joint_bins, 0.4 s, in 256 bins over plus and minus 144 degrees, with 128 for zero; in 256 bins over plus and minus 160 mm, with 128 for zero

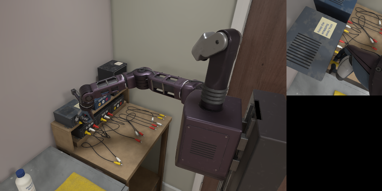R joints 86 25 -99 68 77 -71 159, 639 -107 958, 43 51 -75, -15 -78 -61, 0, tips 14 30 90, 15 47 91, 6 38 53, -8 36 47, -18 35 43. Torso joints 711. Base. Camera 56 538 1619, 30 -80 -51, -93 -37 3

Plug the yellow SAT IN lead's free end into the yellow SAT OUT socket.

128 127 128 126 128 128 127 0 128 128 128 128 128 128 128 128 128 128 128 128 128 128 128 128 128 128 128
